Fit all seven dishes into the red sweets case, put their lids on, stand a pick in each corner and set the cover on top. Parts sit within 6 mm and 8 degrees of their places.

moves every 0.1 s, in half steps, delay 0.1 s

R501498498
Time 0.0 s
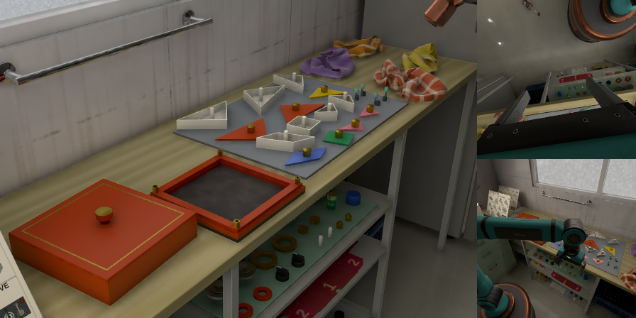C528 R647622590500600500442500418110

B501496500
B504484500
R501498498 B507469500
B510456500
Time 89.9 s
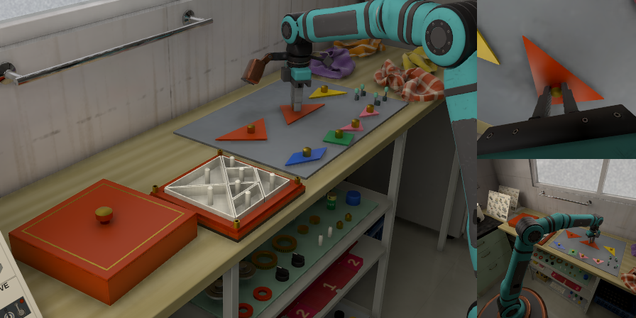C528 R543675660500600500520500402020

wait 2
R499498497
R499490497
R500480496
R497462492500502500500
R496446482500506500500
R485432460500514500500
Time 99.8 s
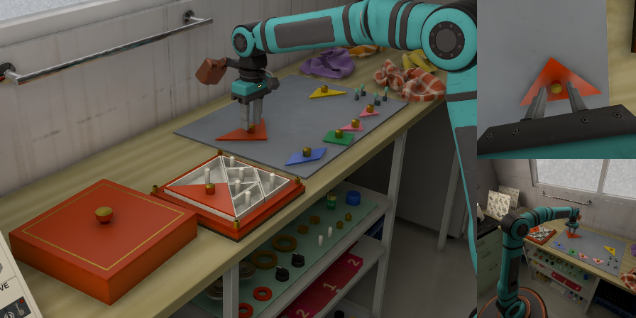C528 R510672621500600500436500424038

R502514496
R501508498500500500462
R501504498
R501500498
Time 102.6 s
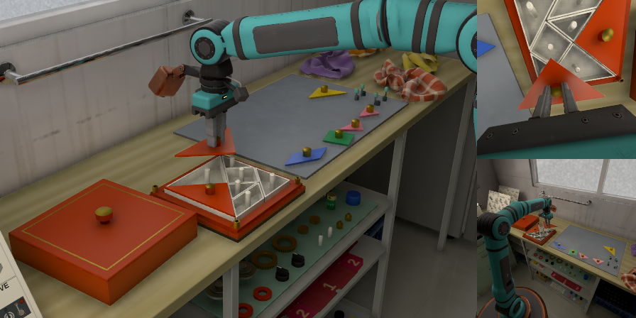C528 R487656560500600501443501418020

R483520450
R492522473
R498518487499500502500
R500514496
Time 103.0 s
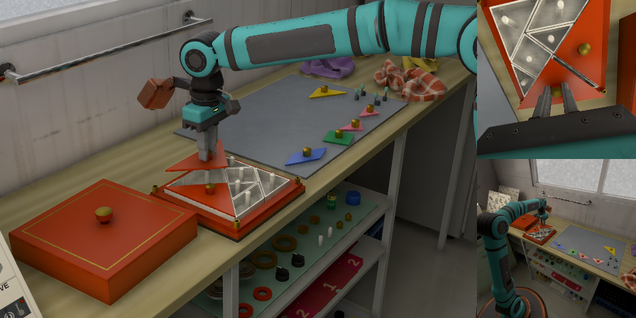C528 R484660552501600500444500417020

hold
R502504501
hold
hold
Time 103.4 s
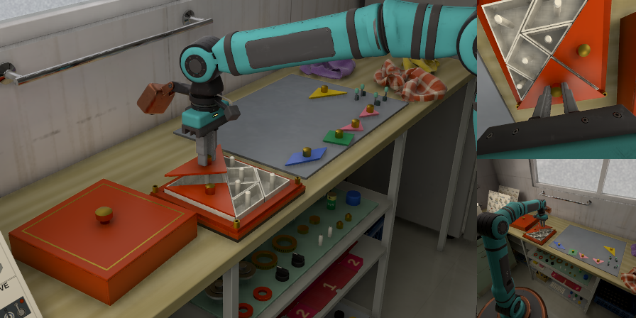C528 R484662551500600500443500417020

hold
R503496499
R503498499
R503502499
R504510500
R504518500
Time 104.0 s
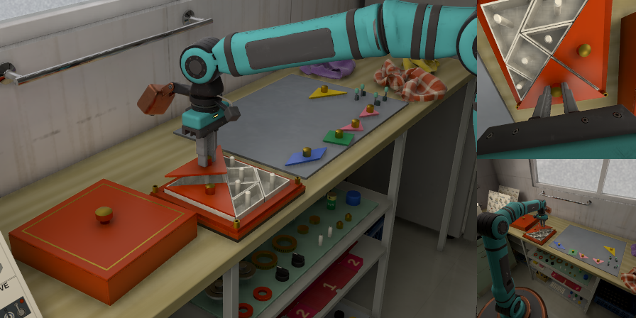C528 R484662551500600500443500418020

R503522499
R503522499
R500518500
R502512501
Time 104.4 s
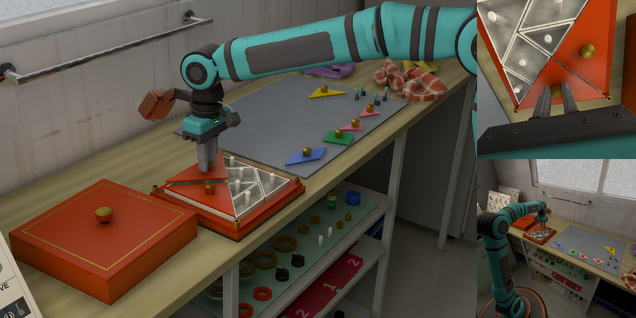C528 R484666551500600500443500418020

R502508501
R503502499
hold
hold
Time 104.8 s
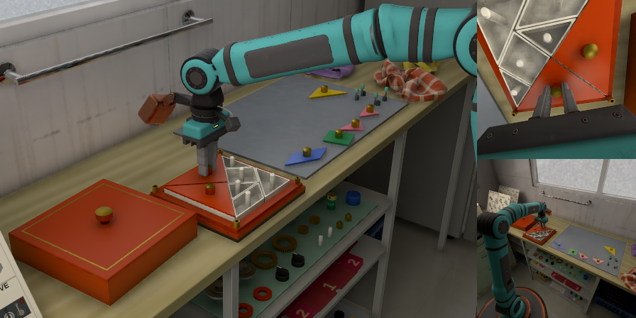C528 R484668551500600500443500418020

R503496499500500500518
R502498501
hold
hold
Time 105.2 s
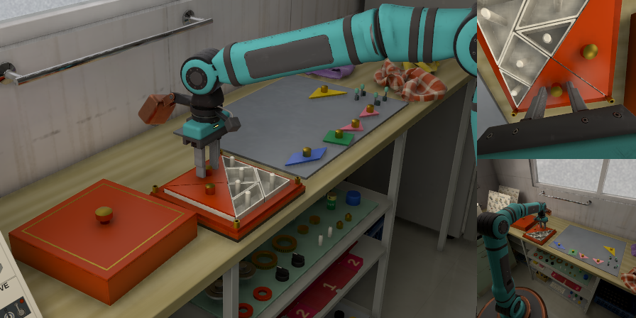C528 R484668552500600500443500418038

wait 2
R503496499
R503490499
R503480499
R503468499
R504458502
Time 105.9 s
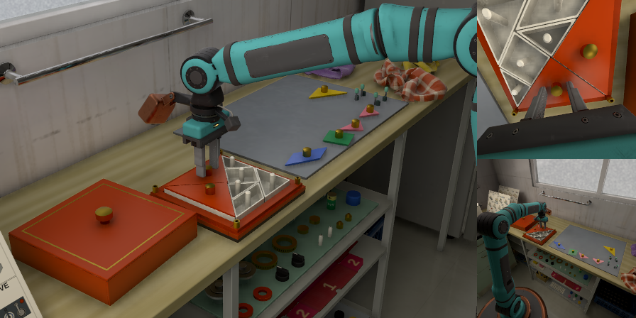C528 R484667551500600500443500418038

R508456511500498500500
R515462524
R531474548500494500500
R547486574500492500500
